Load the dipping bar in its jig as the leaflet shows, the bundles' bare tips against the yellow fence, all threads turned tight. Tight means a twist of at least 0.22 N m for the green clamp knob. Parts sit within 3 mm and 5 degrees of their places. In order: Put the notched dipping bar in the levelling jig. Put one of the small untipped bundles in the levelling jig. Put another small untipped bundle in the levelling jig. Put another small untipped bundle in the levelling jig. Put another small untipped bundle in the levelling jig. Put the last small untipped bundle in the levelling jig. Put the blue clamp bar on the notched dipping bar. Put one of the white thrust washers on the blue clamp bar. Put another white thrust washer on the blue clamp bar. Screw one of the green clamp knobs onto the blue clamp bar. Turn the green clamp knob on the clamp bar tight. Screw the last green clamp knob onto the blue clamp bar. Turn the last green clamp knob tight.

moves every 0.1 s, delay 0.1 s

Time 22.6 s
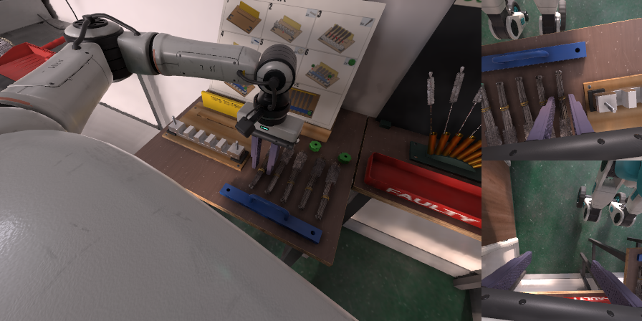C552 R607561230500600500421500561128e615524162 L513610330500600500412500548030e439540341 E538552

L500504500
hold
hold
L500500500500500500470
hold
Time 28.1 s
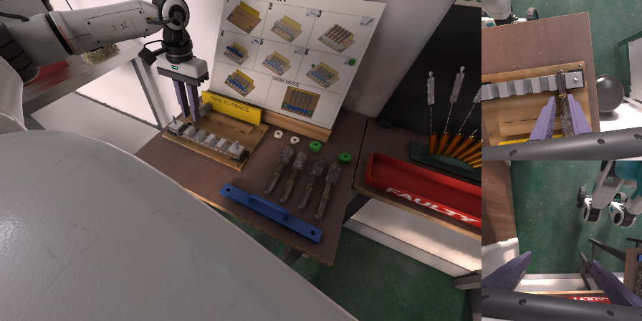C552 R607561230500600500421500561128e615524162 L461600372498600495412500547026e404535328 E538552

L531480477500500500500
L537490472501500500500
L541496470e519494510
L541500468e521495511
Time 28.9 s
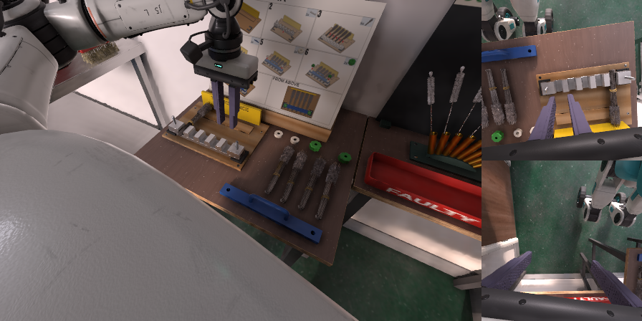C552 R607561230500600500421500561128e615524162 L491590349498600498411499546026e420532336 E538552

L541500468
L541502468
L540505469500500499500e540496505
L535514474e535500503
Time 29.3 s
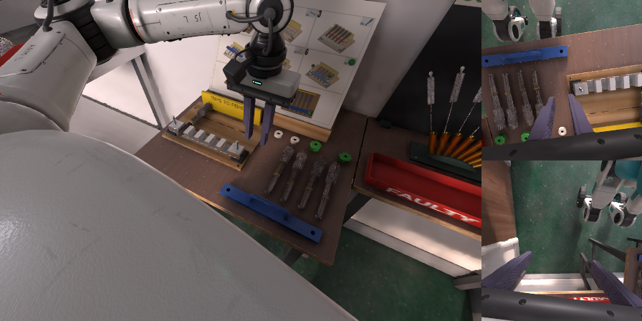C552 R607561230500600500421500561128e615524162 L510590335498600499412499547029e436532341 E538552

L527523480501500499500
L516526487
L507523494
L502513499
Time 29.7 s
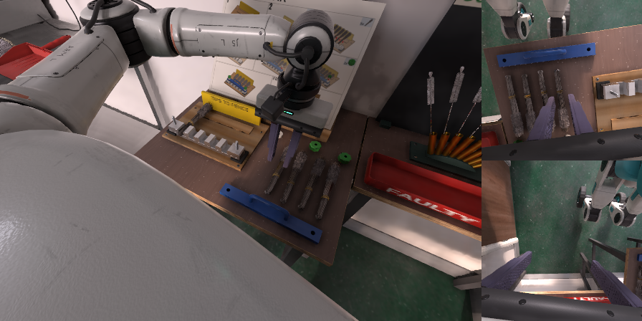C552 R607561230500600500421500561128e614524162 L522599326499600500412499547029e449534342 E538552

hold
hold
hold
L500507500500500499500
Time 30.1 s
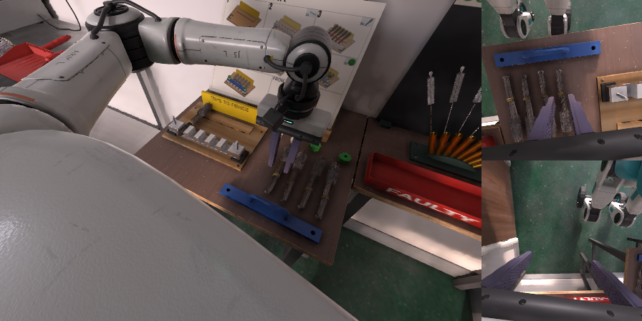C552 R607561230500600500421500561128e614524162 L522602326499600500412499547029e449536342 E538552

L500515500500499499500
L499519500
L499520500
L500517500
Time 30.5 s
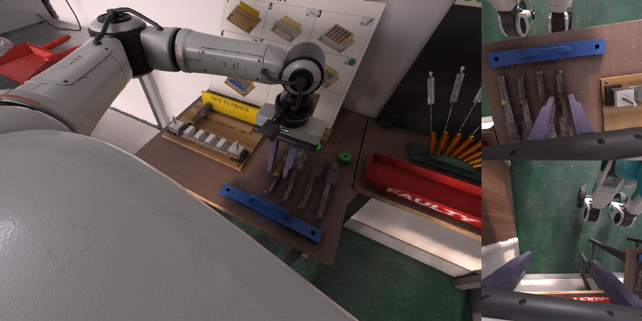C552 R607561230500600500421500561128e615524161 L522608326500600500411500546029e449538341 E538552

L500512500
L501506501
L500503500
hold
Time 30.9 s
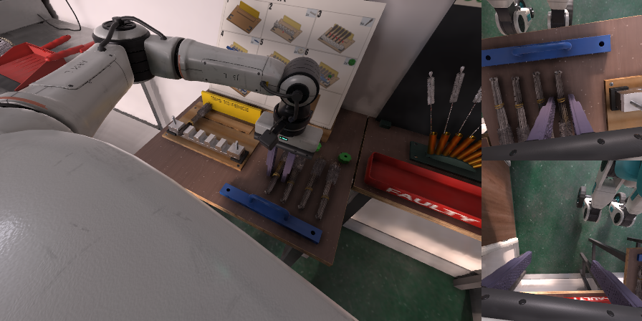C552 R607561230500600500421500561128e615524162 L522613326500600500411500546029e449541341 E538552

hold
L500499500500500500471
hold
hold
hold
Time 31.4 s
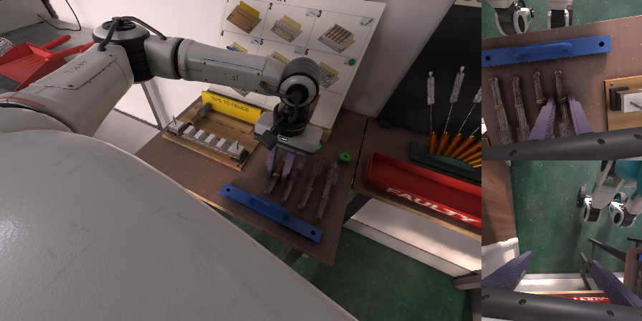C552 R607561230500600500421500561128e615524162 L522613326500600500411500546019e449541341 E538552

hold
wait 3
L500489500
L499475501
L496463503
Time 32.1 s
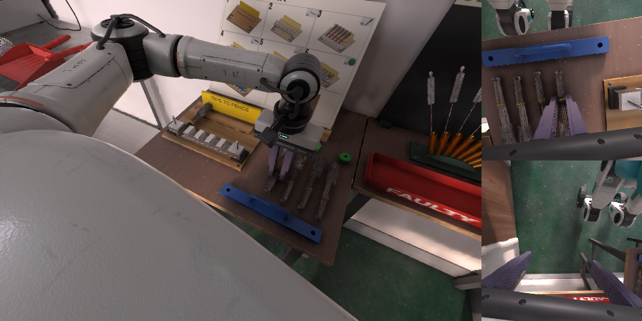C552 R607561230500600500421500561128e614524161 L522609326500600500411500546018e449540341 E538552

L491459505
L480466512499500501500
L469477519
L461489524498500501500
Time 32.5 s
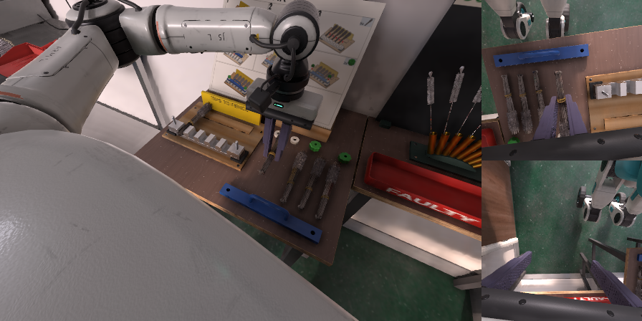C552 R607561230500600500421500561128e614524162 L515594330500600499411500546018e443533342 E538552

L456496527
L454500529499500501500e455499489
L455500529
L455500528499500501500
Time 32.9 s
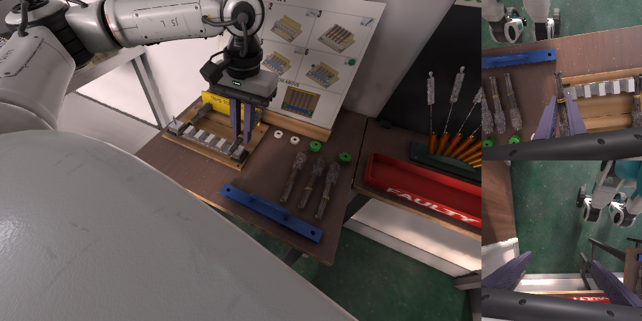C552 R607561230500600500421500561128e615524161 L496592342500600497411501546018e424533338 E538552

L454501528499501502500
L454500529
L456500529500500501500
L462500529
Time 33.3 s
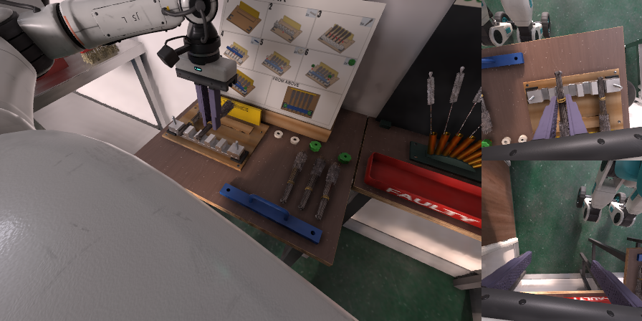C552 R607561230500600500421500561128e614524161 L476592354499600496412501547018e409534331 E538552

L470501529500500501500
L485507524
L499515517500500501500
L504521510
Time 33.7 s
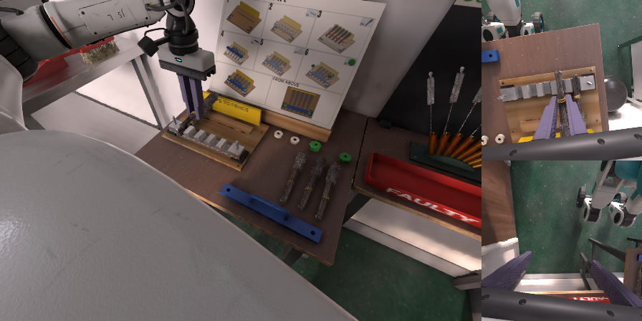C552 R607561230500600500421500561128e615524161 L466595365498600494412501547018e404535328 E538552

L502522504
L501513500
L500504499
hold
